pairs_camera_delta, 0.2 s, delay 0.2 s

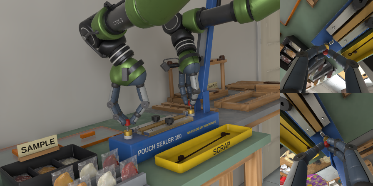R 158 21 901, 10 96 25, -23 -22 95, 5, tips 0 -13 145, 12 10 147, -12 9 147. L -29 65 740, 0 98 18, 99 2 -14, 5, tips 0 12 145, 12 -10 147, -12 -11 146. Base. Camera 292, -9 -98 -17

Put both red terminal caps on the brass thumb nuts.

R: position x=-1 y=+2 z=+3 rotation rx=+0.1 ry=+0.1 rz=+0.1 grip=-5 thumb thumb_x=+0 thumb_y=+4 thumb_z=-1 index index_x=+0 index_y=-3 index_z=-2 middle middle_x=+0 middle_y=-4 middle_z=-1 | L: position x=-2 y=+4 z=+2 grip=-5 thumb thumb_x=+0 thumb_y=-3 thumb_z=-2 index index_x=+0 index_y=+3 index_z=-2 middle middle_x=+0 middle_y=+3 middle_z=-1 | base forward=+0 left=+0 turn_left=+0.0
